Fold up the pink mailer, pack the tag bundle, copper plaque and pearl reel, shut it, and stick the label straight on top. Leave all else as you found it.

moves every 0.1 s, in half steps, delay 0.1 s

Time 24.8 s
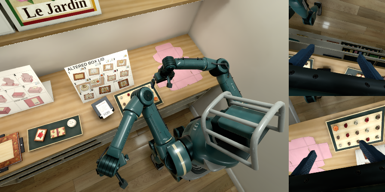C566 R545698362500600500409500459110e619654367 L483690246500600500409500458110e512645315

R500462500e500462500 L500462500e500462500
R500466500e500462500 L500466500e500462500
R500462500e500460500 L500462500e500462500
R500460500e500460500 L500460500e500460500
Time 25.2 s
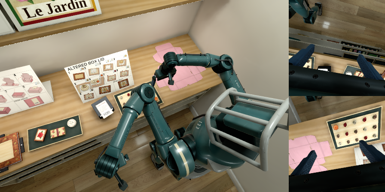C566 R545690362500600500409500459110e619646367 L483682246500600501409501458110e512637314

R500460500e500462500 L500460500e500460500
R500462500e500462500 L500462500e500460500
R500462500e500460500 L500462500e500462500
R500462500e500462500 L500462500e498462501
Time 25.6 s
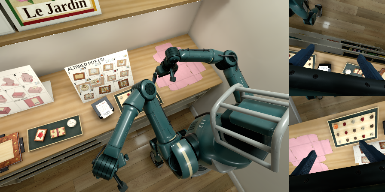C566 R545681362500600500409500459110e619638367 L483674246500600500409501458110e512629314

R500466500e501462502 L500466500e498462501
R500474500e501466502 L500474500e498466501
R500484500e501478502 L500484500e498478501
hold
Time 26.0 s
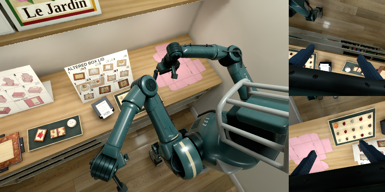C566 R545675362500600500409500459110e620630367 L483668246500600501409500458110e512621315

hold
hold
hold
B501499499
B507495491
